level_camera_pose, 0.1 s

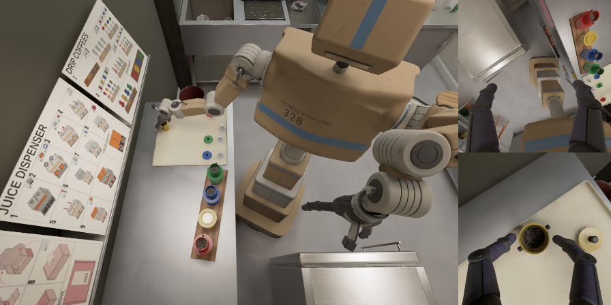R -395 1072 765, -34 91 24, 58 0 81, 62, tips 0 -40 146, 0 39 147. L 270 576 103, 0 100 0, -88 0 47, 126, tips 0 75 146, 0 -74 147. Base. Camera 1134, 0 89 46, 100 0 0
R401768441466591524558500581062t500500500i500500500 L567644276500600500412500547126t500500500i500500500 B500500500

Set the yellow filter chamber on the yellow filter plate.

R401769441466591524558500581063 L568644276500600500412500547126
